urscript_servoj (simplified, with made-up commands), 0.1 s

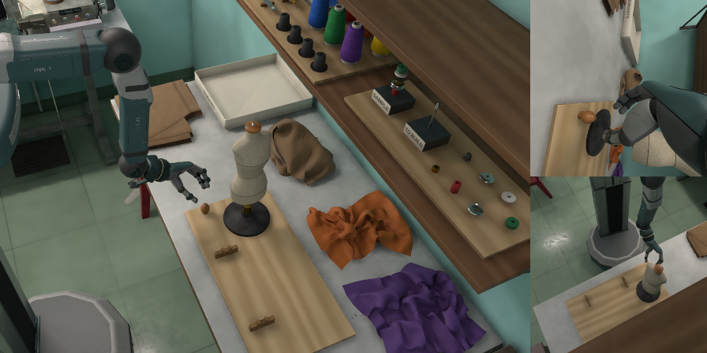R joints -9 86 101 -63 -57, 565 57 100, 54 -43 -72, 63 77 1, 46, tips 15 16 124, 24 77 125, 6 77 125. Torso joints 968. Camera 410 -994 1317, 22 65 -73, 97 -25 7
servoj([-0.1518, 1.5040, 1.7646, -1.0936, -0.9964])
rq_move(133)
set_thumb([0.015, 0.016, 0.124])
set_index([0.024, 0.077, 0.125])
set_middle([0.006, 0.077, 0.125])
set_torso([0.968])

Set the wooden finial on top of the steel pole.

servoj([-0.1585, 1.5588, 1.7115, -1.1017, -1.0275])
set_index([0.024, 0.078, 0.126])
